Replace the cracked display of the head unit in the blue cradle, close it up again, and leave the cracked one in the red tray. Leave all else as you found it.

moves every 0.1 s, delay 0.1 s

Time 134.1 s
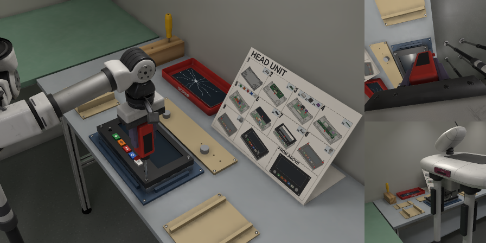C541 R473688446500600500421500438042e394646407

hold
R500499500
hold
hold
R500493500
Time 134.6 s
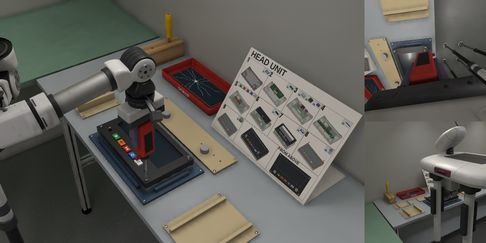C541 R473688447500600500426500433042e395646407

R501488501
R506486505
R513488509500502500500
R523491516500503500500
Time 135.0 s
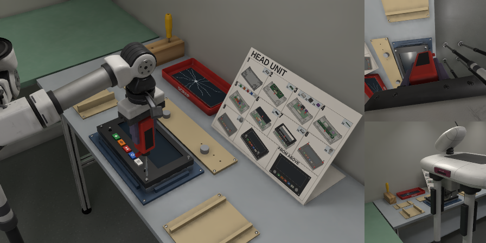C541 R475684448500600500426500433042e398644408

R531495522500504500500
R537498526500504500500
R539499528501504500500
R538500527501504500500
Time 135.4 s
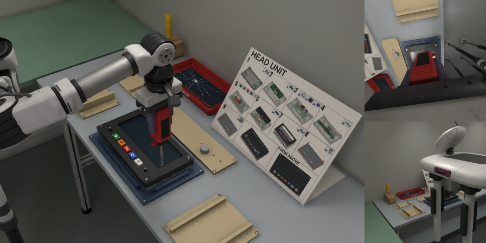C541 R486682455499600500423500437042e409642414

R536500525500504499500
R529501520500503499500
R521502515500502499500
R511502507
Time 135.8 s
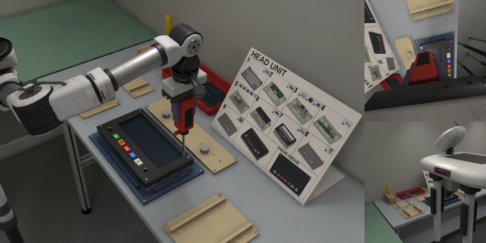C541 R502683466499600501419500441042e425642425

hold
R500499500
hold
hold
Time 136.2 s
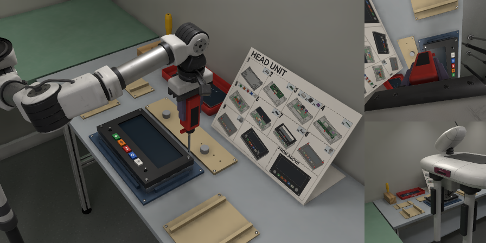C541 R504683467500600501419500442042e426642426

R499503500
R498508501
R498511501
R499511500
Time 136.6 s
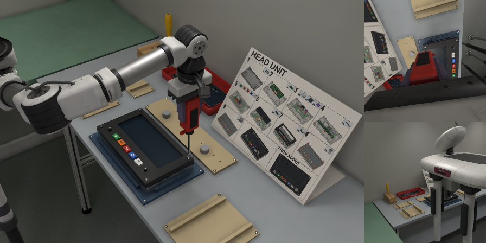C541 R503685468500600501419501442042e426643425

R500511500
R500512500
hold
hold
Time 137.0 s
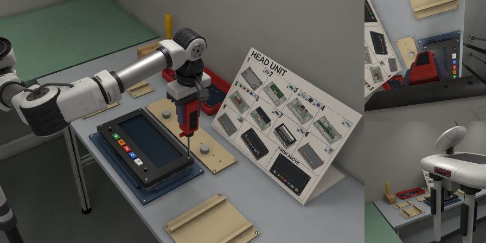C541 R503687468501600500419501442042e426644424

hold
R501511500
hold
R501510500
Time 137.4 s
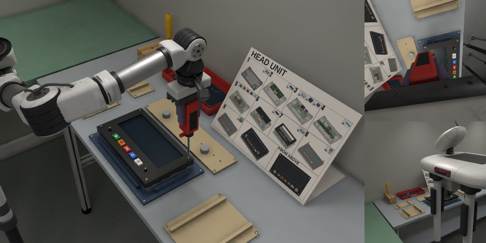C541 R503687467501600501419501442042e426644424

hold
hold
R500510500
hold
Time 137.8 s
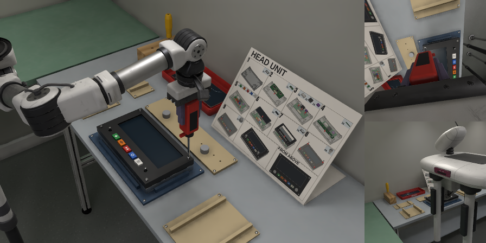C541 R503687467501600501419501442042e426644425

hold
R501510500
hold
hold
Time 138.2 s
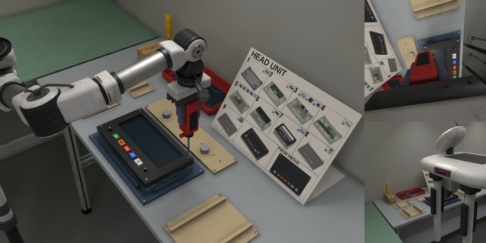C541 R503687467501600500419501442042e425644424

R500510501
hold
R500510500
R501510500
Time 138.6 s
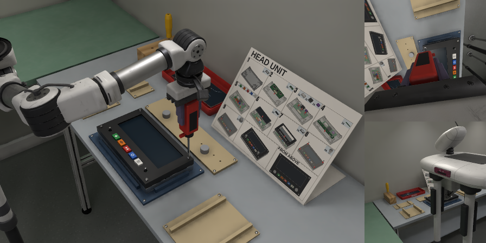C541 R503688468501600500419501441042e425644424

R501511500
hold
hold
hold
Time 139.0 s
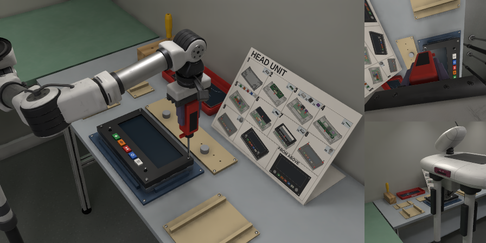C541 R503688468501600500419501442042e426644424

hold
hold
hold
hold
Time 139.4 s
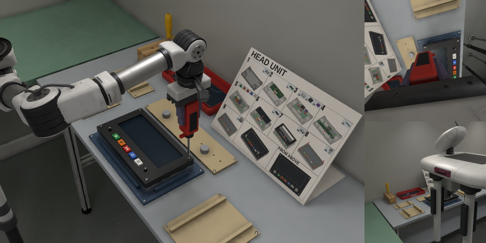C541 R503688468501600500419501442042e426645424

R501510500
hold
R500509500
R500510500
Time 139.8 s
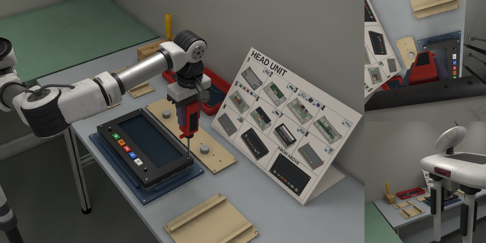C541 R503688468501600500419501441042e426645424

hold
hold
hold
hold
